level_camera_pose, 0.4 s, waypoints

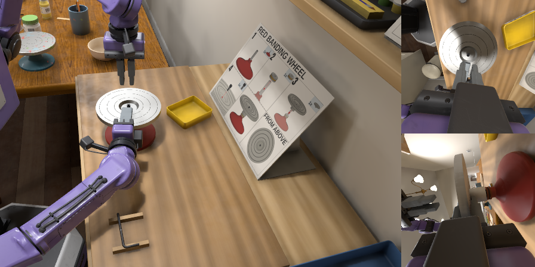R -150 615 742, -7 1 100, -1 100 -1, 16. L -151 519 777, 0 100 0, 100 0 10, 14. Camera 1551, 6 67 74, 100 -8 0
R462654436493501600499600499016 L462630444500600500600500510014

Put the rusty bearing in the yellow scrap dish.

R462651435493499600500600501000 L462629444500600500561500421014
